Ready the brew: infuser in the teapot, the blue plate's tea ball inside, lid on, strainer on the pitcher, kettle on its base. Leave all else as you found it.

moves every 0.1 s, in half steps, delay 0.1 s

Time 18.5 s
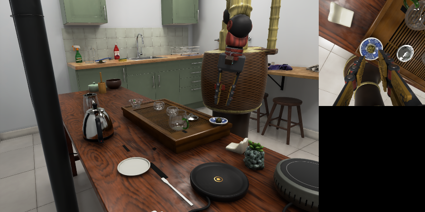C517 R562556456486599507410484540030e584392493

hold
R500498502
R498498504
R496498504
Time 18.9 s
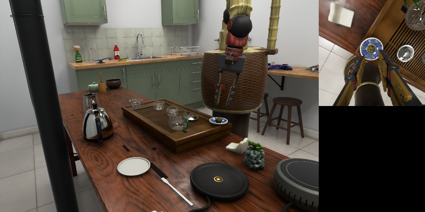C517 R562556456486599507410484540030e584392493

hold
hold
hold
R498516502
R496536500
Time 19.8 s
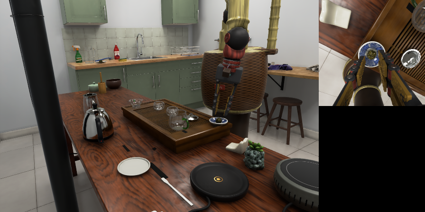C517 R560568455486599507410484540030e581400487

R496528506
R498520506
R498510504
hold
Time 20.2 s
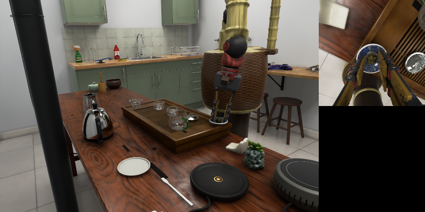C517 R559574456486599507410484541030e579406483

hold
R500498504500500500488
hold
hold
hold
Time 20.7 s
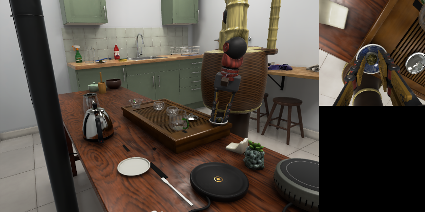C517 R559575456486599507410484541030e579407483

hold
hold
hold
hold
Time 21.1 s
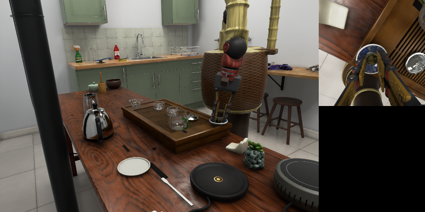C517 R559575456486599507410484540023e579407483

R500496502500500500495
hold
hold
hold
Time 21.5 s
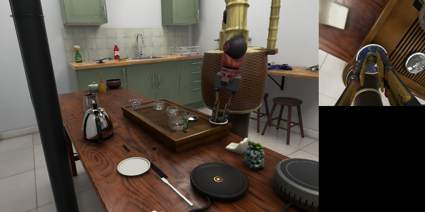C517 R559575456486599507410484540021e579407483

R498476504498502500500
R492452507
R475428516496510500500
R454424530494518500500
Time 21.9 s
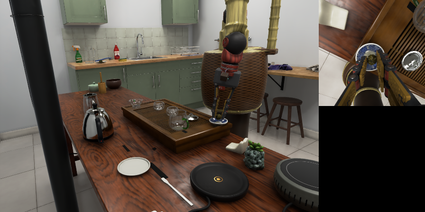C517 R558569456486599506410484542021e579403486

R429438541492524501500
R412462553492528503500
R402480558492530503500
R402484556492530505500
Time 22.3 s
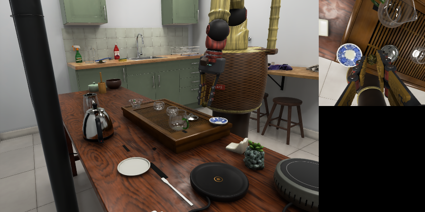C517 R543558465486599503419487558021e572393497

R402486556492530505500
R402488558492530507500
R402488558492530507500
R402490558492528507500
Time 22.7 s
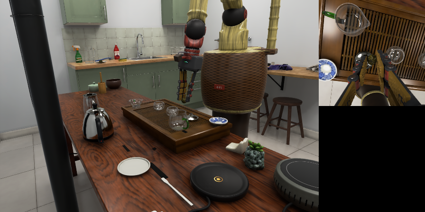C517 R523556476484599500434489574021e560391507

R400490558492528507500
R400490556493528509500
R400488556493530509500
R400488556495530508500
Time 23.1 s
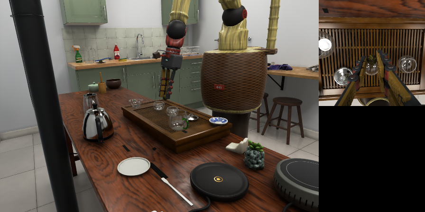C517 R503555488480598498450492586021e549391517

R400488556495530508500
R400490556495530508500
R400488556495528510500
R400488556497528510500
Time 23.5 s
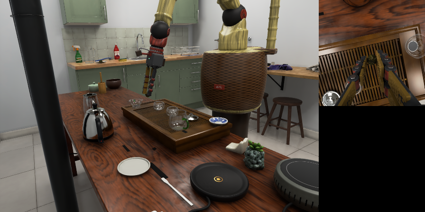C517 R482553499475597498469494595021e541393526

R402488556497528510500
R402488554497530510500
R400488554497530510500
R400488554497528510500
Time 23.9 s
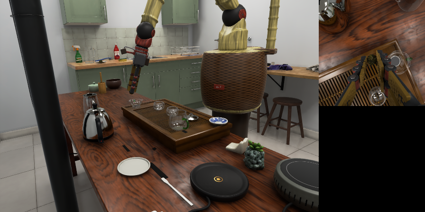C517 R462551511469595501490496599021e533396534

R400488554497528510500
R402488554497528512500
R402488556499528512500
R404488555501528512500
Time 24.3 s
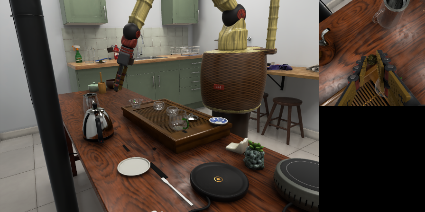C517 R441550523464593505509498600021e526400541

R406488551501528512500
R411488547501526510500
R431490537501520508500
R452490526501514508500
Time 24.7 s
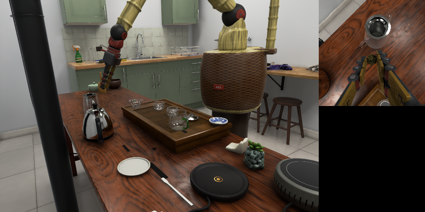C517 R422548533460591512528499596021e519407545

R479494512
R494494504
hold
hold
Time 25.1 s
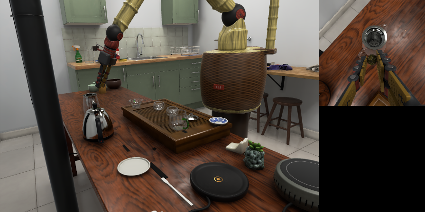C517 R418548536458590514532500595021e517410546

hold
hold
R504496498
R506496498
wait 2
